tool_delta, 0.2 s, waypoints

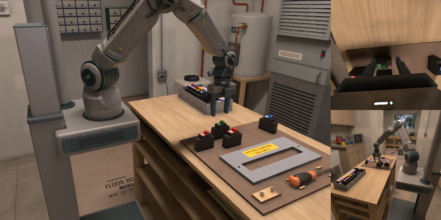R 226 411 990, 0 100 1, 90 -1 45, 56. Base. Camera 521, 0 38 93, 100 0 0

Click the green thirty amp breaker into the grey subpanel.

R468485501500500499500 B500500500
